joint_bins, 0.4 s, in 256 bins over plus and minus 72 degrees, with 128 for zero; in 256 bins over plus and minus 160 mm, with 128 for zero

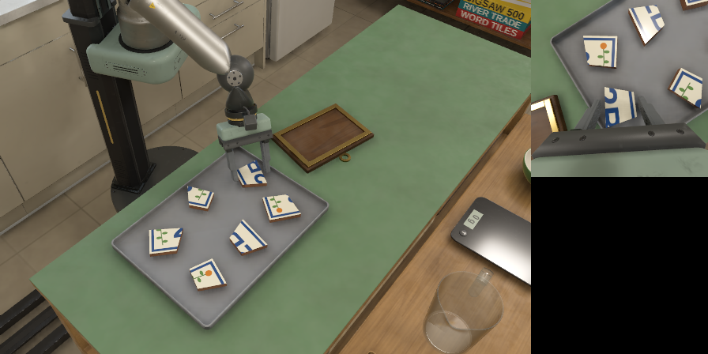R joints -100 -49 -127 106 -79 40 71, 475 -405 30, 24 -32 -91, -80 -60 0, 66. Torso joints 514. Camera 693 -1129 864, -16 64 -75, 96 27 2

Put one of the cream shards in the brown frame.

127 127 127 128 127 128 129 111 128
